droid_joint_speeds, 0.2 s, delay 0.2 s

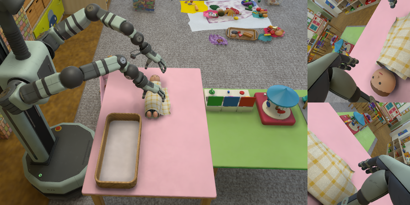R joints 116 0 55 61 53 -6 -24, 638 -26 95, 1 0 -100, 100 2 1, 81, tips 13 -11 103, 17 88 105, 4 90 105, -10 89 102. L joints 118 27 57 75 47 -7 -50, 635 178 106, 1 1 -100, -97 23 0, 81, tips 12 13 102, 18 -90 104, 4 -92 104, -11 -92 101. Torso joints 544. Base. Camera 709 -958 1057, -5 68 -73, 100 6 -1

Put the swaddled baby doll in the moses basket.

[-0.17, 0.02, -0.06, 0.08, -0.13, 0.18, 0.07, 0.00, 0.000, 0.000, 0.000, 0.000, 0.000, 0.000, 0.000, 0.000, 0.000, 0.000, 0.000, 0.000, -0.18, 0.01, -0.06, 0.06, -0.17, 0.17, 0.03, 0.00, 0.000, 0.000, 0.000, 0.000, 0.000, 0.000, 0.000, 0.000, 0.000, 0.000, 0.000, 0.000, 0.000, 0.000, 0.000, 0.00]
